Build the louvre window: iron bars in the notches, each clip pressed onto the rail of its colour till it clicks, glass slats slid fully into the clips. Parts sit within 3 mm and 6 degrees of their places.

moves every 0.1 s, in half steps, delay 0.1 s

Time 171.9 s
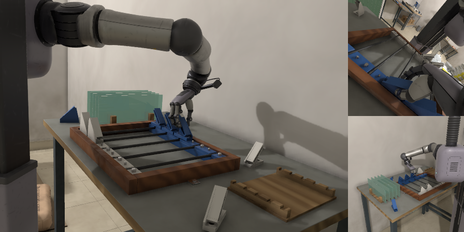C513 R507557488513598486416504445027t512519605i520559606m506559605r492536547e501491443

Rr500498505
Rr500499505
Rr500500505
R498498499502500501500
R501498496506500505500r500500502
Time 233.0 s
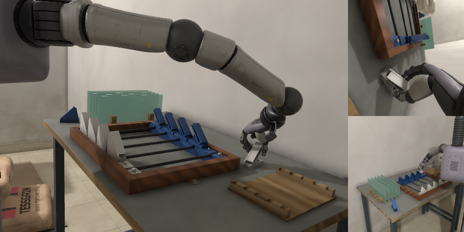C513 R561565457529591529431500572029t513518605i520560605m505560605r492534555e500494417

Rt500501500i500499500m500499500
Rt500505499i500495499m500495499r500500499
Rt500503500i500497500m500497500r500499500
Ri500499500m500499500
Rt500506499i499498500m500498500r500500499
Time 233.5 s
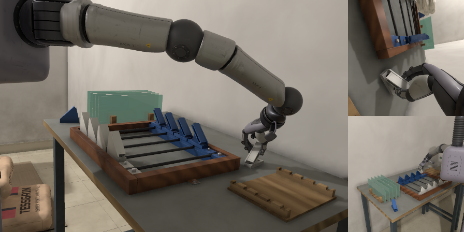C513 R561565457529591529431500572021t513522604i520556605m505556605r492534555e500494417

Rt501511497i499496499m500496498r500500497
R497492500t501511497i499495499m500495498
R497472500t501511497i499493498m500494498r500500498
R496444499500498500500r500500498
R484414495500492500500r500500498
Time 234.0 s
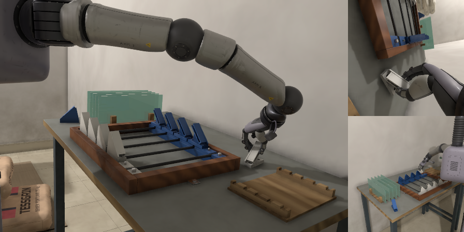C513 R561564457529591528431500572019t513524604i520556605m505556605r492533552e500492416

R467402484500486500500r500500498
R440420469500474500500
R416452458500462500500i500494499r500500498
R400480458500454500500
R396496460500450500500e453598408
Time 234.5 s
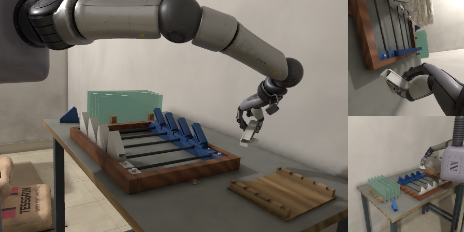C513 R550547451524591533419500559019t513524604i520555605m505556605r492534549e494488394

R397500458500452500500r500501499
R401500451498452499500
R401498448498454499500
R401500448499452502500
R399500450499452502500r500501499
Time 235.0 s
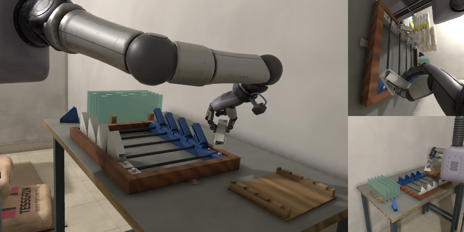C513 R527548442511591540403501526019t513524604i520555606m506556605r492534548e483507381

R401500451499452502500e457506455
R401500451499452502500e458482450
R400500452499452502500e459464449
R398500454500452503500e456466452
R400500455499452502500e457468458
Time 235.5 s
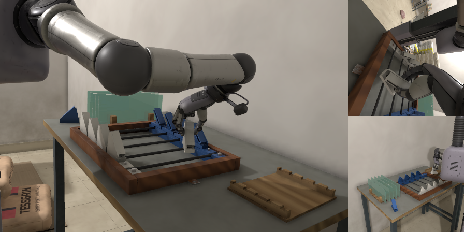C513 R507548432498591541400501493019t513524604i520555606m506556605r492535547e474506372

R401500454499452502500e457464460
R403502455499454502500e456462462
R412504460499458502500e461462469
R420506466500462500500e463464473
R435510473500468500500e471476482
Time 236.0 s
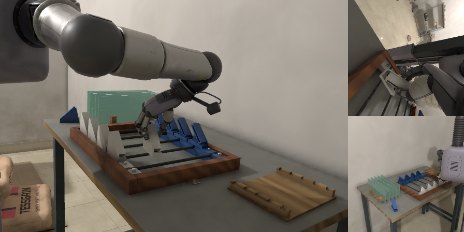C513 R485549422484592537409501459019t513524604i520555606m506556605r492535547e464499363

R448516479500476503500e476488486
R467520486500484503500
R484520495
R494512501
R499506502
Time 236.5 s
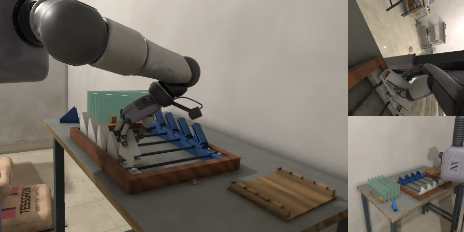C513 R474552417477591534417500444019t513524604i520555606m506556605r492535547e460496361

R499502502498500499500
hold
hold
R500498503
hold
hold
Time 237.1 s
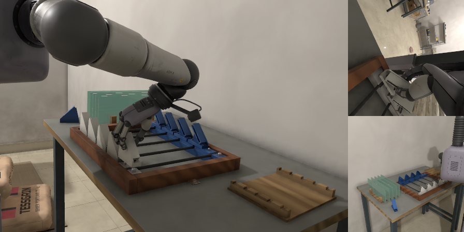C513 R474553417477591533418500443019t513524604i520555606m506556605r492535547e460496361

hold
hold
R501500506
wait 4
R500504500497502500500
R500512500496506499500
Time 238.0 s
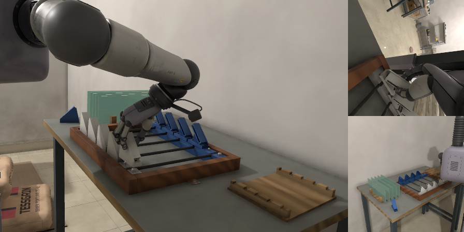C513 R474554418477591533418500443019t513524604i520555606m506556605r492535547e461496361

R500516500
R499518502497504500500
R499516502
R499512502
hold
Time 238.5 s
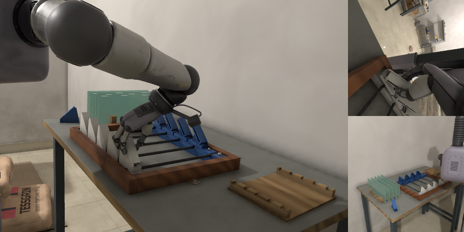C513 R474557417478592532416499446019t513524604i520555606m506556605r492535547e462496362

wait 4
Rt501505499i499497499m500497499
Rt501500500i500499500m500499500
Rt500499500i500502500m500502500
Rt500498500i500503500m500503500
Rt500497500i500504500m500504500
Rt500492500i500508500m500508500r500499502
R499500502m500506500r500499504
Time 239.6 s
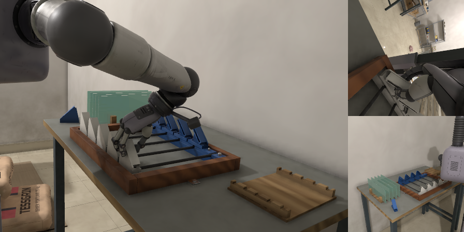C513 R474558417478592532416499446025t513521604i520558606m506559605r492535547e462496362

Rr500499505
Rr500499505
Rr500500504
R502496494502498501500r500500503
R508490483506498502500
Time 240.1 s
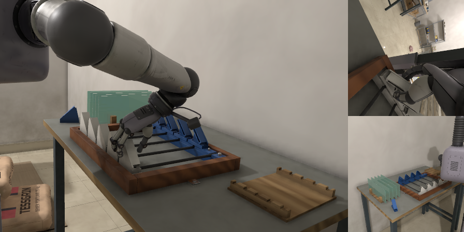C513 R474558417478592532416499446038t513514604i520565606m506565605r492534554e462496362

R507488472507496503500
R498492465507496503500e473484486
R488498467e476478488
R482506475e478480490
R482514488e485492493
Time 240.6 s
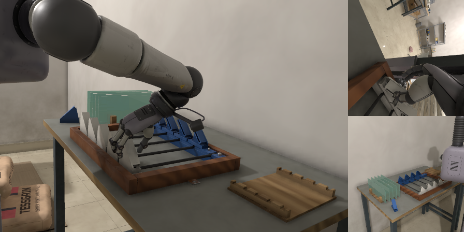C513 R474556411475590536417500444038t513514604i520565606m506565605r492534555e457494359

R487520497e495496496
R492520504500500500500
R492522509
R493522512
R492522514t503502501
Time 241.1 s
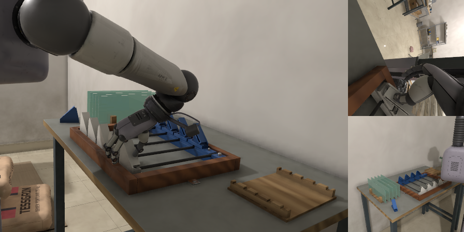C513 R473559409477590537417501444040t510512604i520565606m506565605r492534555e455492358

Rt505503501
hold
R493516515t507504502
R494506513t508504502
R495496509t508504502
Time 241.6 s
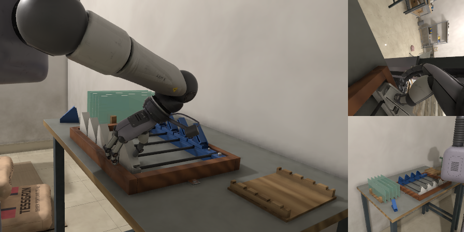C513 R473559409478590538416503445040t509512604i520565606m506565605r492534555e454492358

R499486504t508504501
R500480500
R503478497t501501500e503484500
R501482496t497498499e503482500
Rt496498499e504486501
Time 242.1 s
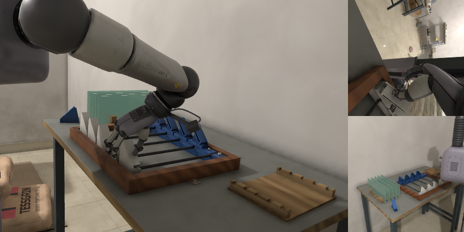C513 R473556409476590536417500444036t517516605i520565606m506565605r492534555e454490358

hold
Rt498499500
hold
hold
R499474504
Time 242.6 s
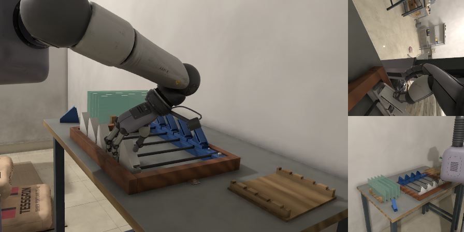C513 R473555408475590536417500444038t513514605i520565606m506565605r492534555e455489358

R501450511500502500500
R505430535500512500500
R510428564500522500500
R515446597500532500500
R517472616500538500500
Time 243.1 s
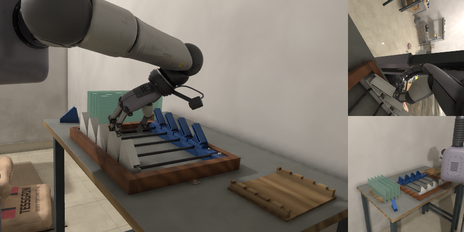C513 R474543415479590538413500451038t513514605i520565606m506565605r492534555e455489358

R518492628500542500500e577498542
R515502631500542500500e576500546
R506506633500544500500e572500548
R496508633500544500500
R481506631500542500500
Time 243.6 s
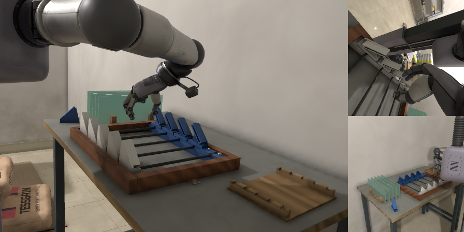C513 R478542446493591542401500484038t513514605i520565606m506565605r492534555e474490369

R468506629500540500500
R452506626500538500500
R442506623501536498500
R431506617503534500500
R424506611503532500500
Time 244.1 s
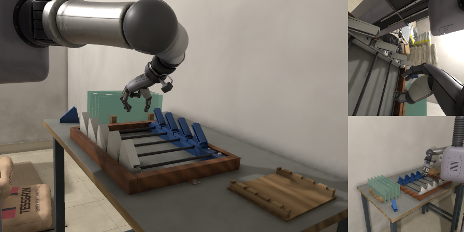C513 R470543471504591541400500510038t513514605i520565606m506565605r492534555e485490380

R416506604500530500500
R410504602500528500500
R407504600502526501500
R402504599503524500500
R402504596503524500500
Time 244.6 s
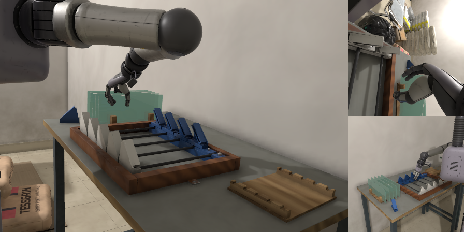C513 R450544496514591539406500533038t513514605i520565606m506565605r492534555e499490409

R401504595503526500500
R401504595502528501500
R401504595502530501500e474538659
R397504592503534500500e456552657
R394506590503538500500e439556652
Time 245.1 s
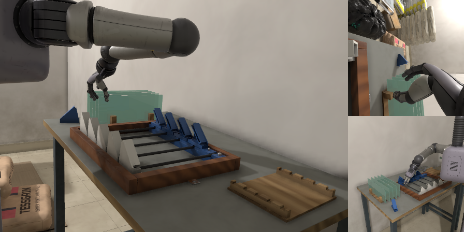C513 R431545515521591535414500550038t513514605i520565606m506565605r492534555e499491438

R395504582503542500500e420546646
R397506574502544501500e408540634
R405506560502546501500e407536612
R414508546501546498500e401532597
R423506535501546498500e405526580
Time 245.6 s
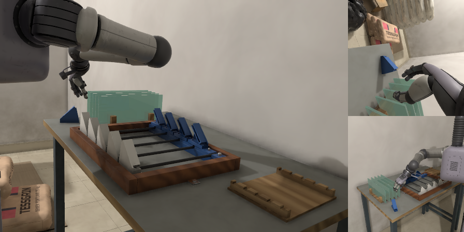C513 R408547532532591525437500578038t513514605i520565606m506565605r492534555e478503473

R429506528500544500500e405522567
R437508521502540501500e415520552
R446512516502534501500
R456516513501528498500e435502533
R466520511500522500500e447488527
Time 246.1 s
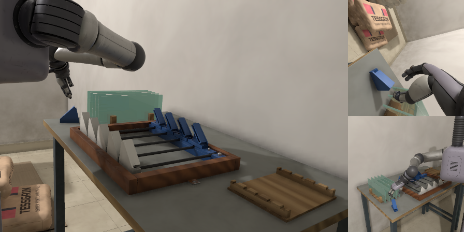C513 R395550537538591515463500593038t513514605i520565606m506565605r492534555e460506485

R478520508500514500500e467482519
R490520502e484486510
R497512500e493492505
hold
hold
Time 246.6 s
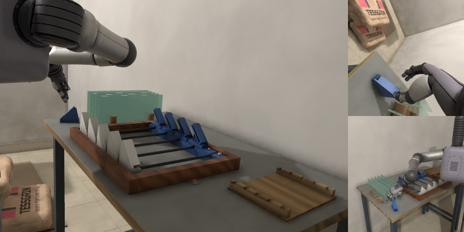C513 R393553538539591512469500595038t513514605i520565606m506565605r492534555e455504488

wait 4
R500500497
hold
R500500497
hold
hold
R506514499
R512530502500502500500
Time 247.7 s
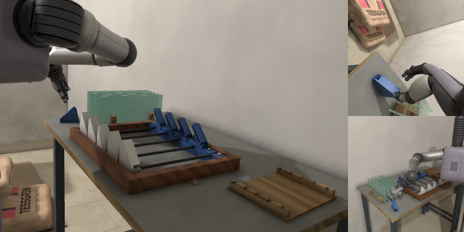C513 R393553538538591513468500595038t513514605i520565606m506565605r492534555e456504488

R516542505e505504497
R516546505501504498500e503496500
R515542504e503496500
R513534503
R510524503500500500500
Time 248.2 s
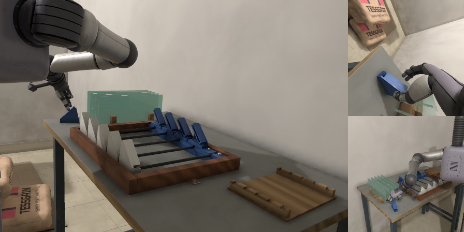C513 R396562539539591512470500595038t513514605i520565606m506565605r492534555e456504487

R507516501
R503508500
hold
hold
hold
hold
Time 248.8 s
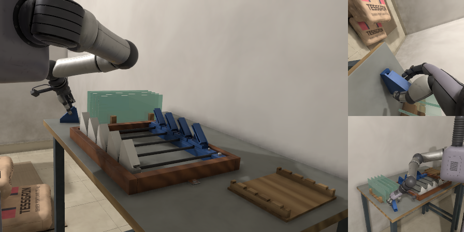C513 R397565539539591512470500595038t513514605i520565606m506565605r492534555e457505487

Rt500509500i500491500m500492500
Rt500503500i500496500m500497500
Rt500507499i499496499m500497499r500500499
Rt500505500i500493500m500495500r499500500
Rt500504500i500495500m500495500
Rt500503500i500495500r500500501
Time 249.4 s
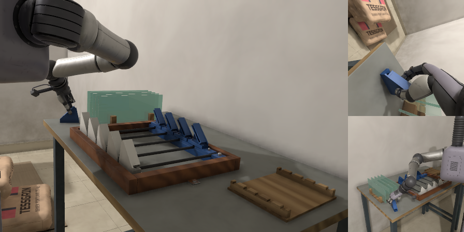C513 R397565539539591512470500595022t513522605i520556606m506557605r491534555e457505487

Rt500501500i500498500m499500500
R500500500t500505498i499497499m500498499r501500500
Rt501510497i499495498m500496498r500500497
Rt501512497i499494498m500495498
R500484500
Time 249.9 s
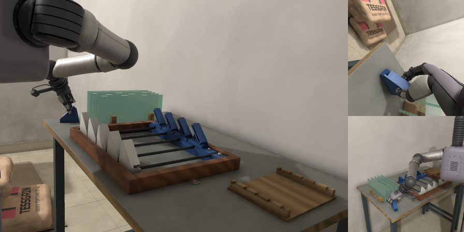C513 R397565539539591512470500595020t513523604i520555605m506556605r492534553e457505487

R498460499r500500498
R498426499r500500498
R498396499r500500498e512452504
R500376500e513444503
R501368498500502500500r500500498e512442502
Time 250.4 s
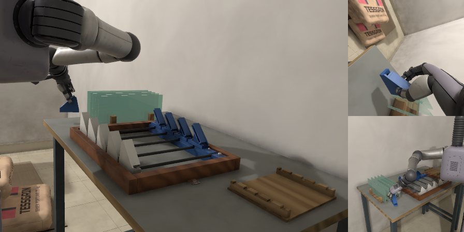C513 R397552539539591512470500595020t513523604i520555605m505556605r492534551e458499488

R512370492500512500500e510440500
R528378481500528500500
R547404471500546500500r500501498e505440497
R561442462500560500500e509434492
R572476458498570499500e507424488
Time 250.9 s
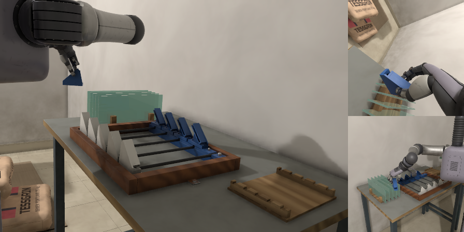C513 R403526535540591505489500599020t513523604i520555605m505556605r492535548e461486487

R576496456498574499500e505418484
R576504456500574497500r500501499e505422481
R576506456501574498500e502428478
R578506455500574500500e502430476
R579506456500574500500e501432473
